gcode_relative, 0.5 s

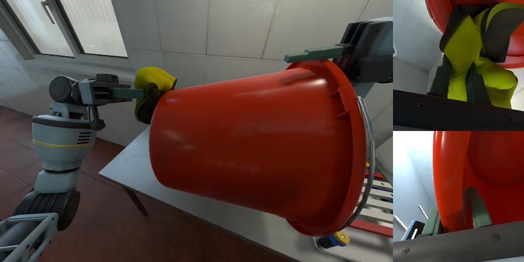R 434 -171 547, 17 97 -15, -2 -15 -99, 28. L 483 129 479, -17 -98 6, 90 -18 -40, 21. Base. Head 0 40. Camera 179 0 615, 77 0 -64, 0 -100 0

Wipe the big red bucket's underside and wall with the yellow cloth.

T1 G91 G1 X0.0 Y0.0 Z0.0 A0.0 B0.0 C0.0 S0.0
T2 G91 G1 X73.4 Y-13.7 Z-30.7 A-3.7 B-20.4 C1.7 S12.9
